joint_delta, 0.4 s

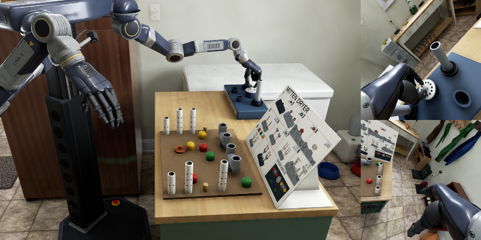R joints 70 79 -47 103 71 -100 19, 464 -361 370, 0 0 -100, 100 0 0, 96, tips 15 -12 123, 21 106 124, 4 106 125, -13 107 122, -28 104 102. L joints 66 62 -45 42 51 -58 -20, 530 648 111, 0 -1 -100, -94 -35 0, 4, tips 15 -33 123, 16 -60 124, 6 -43 73, -10 -40 65, -21 -39 59. Torso joints 702. Base. Camera 1016 -884 756, -45 75 -48, 86 52 1

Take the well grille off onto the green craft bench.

R499500499499500500500500 L496494501490499512493510t499507502i498492502m500500500r500500500l500500501 B500500500
